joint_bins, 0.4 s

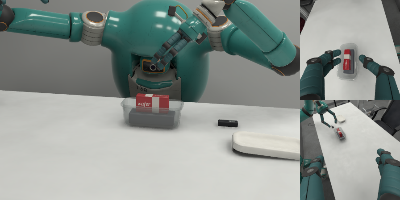R joints 98 88 -7 84 -60 101 -114, 531 -309 309, 29 68 -67, 90 -43 -4, 126, tips 0 -75 146, 12 74 147, -12 74 147. L joints 99 61 -23 106 -82 86 -120, 549 74 163, 17 -65 -74, -97 0 -23, 43, tips 0 31 146, 12 -30 147, -12 -30 147. Torso joints 237. Camera 1633 208 375, -95 -14 -28, -15 99 2

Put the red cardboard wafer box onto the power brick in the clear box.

128 128 128 128 128 128 128 255 128 128 128 128 128 128 128 128 128 122 142 144 152 137 125 138 88 128 128 128 128 128 128 128 128 128 128
